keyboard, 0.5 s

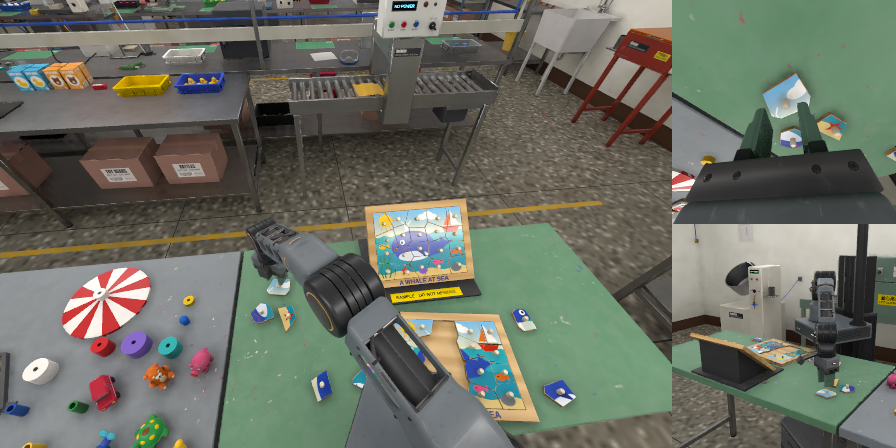R -178 712 446, 0 100 -1, 92 0 -38, 34. Base. Camera 776, 0 74 68, 100 0 0

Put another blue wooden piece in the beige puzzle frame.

> d1 f31 w1
